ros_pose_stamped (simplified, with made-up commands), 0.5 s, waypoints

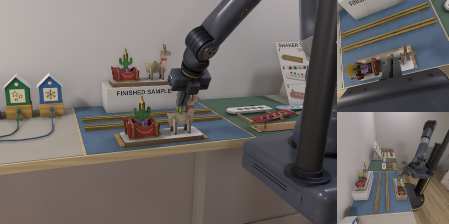R 367 263 119, 56 0 -83, 0 -100 0, 5. Base. Camera -540 629 371, 90 -32 -28, -33 -94 3
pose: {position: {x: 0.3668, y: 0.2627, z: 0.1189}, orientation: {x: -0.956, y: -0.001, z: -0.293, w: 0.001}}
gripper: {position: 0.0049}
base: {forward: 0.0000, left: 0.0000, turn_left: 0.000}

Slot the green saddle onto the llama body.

pose: {position: {x: 0.3672, y: 0.2623, z: 0.0949}, orientation: {x: -0.956, y: -0.001, z: -0.292, w: -0.001}}
gripper: {position: 0.0000}
